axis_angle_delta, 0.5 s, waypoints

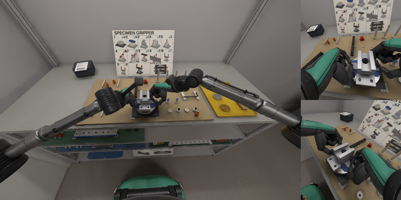R 476 -40 71, -24 39 -89, 86 51 -1, 1, tips 18 35 106, 18 60 108, 6 43 71, -10 40 64, -22 40 57. L 476 48 73, 18 -43 -89, -92 -39 0, 2, tips 17 -35 106, 19 -61 108, 7 -43 71, -10 -40 62, -22 -39 57. Base. Head -3 40. Camera 147 -5 455, 67 -4 -75, -5 -100 1

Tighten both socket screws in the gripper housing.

right position: 0.2 0.1 0.2; rotation: 0.20 0.03 0.98 2.5; gripper: 0.0; thumb: 0.2 1.6 -1.0; index: 0.3 -1.6 -0.9; middle: 0.0 0.0 0.0; ring: 0.0 0.0 0.1; little: 0.0 -0.1 0.1
left position: 0.2 0.1 0.0; rotation: 0.01 -0.15 0.99 2.5; gripper: 0.0; thumb: 0.1 -0.3 -0.1; index: 0.0 0.4 -0.2; middle: 0.0 0.0 0.2; ring: 0.0 0.0 0.3; little: 0.1 0.0 0.1
base: 0.0 0.0 0.0
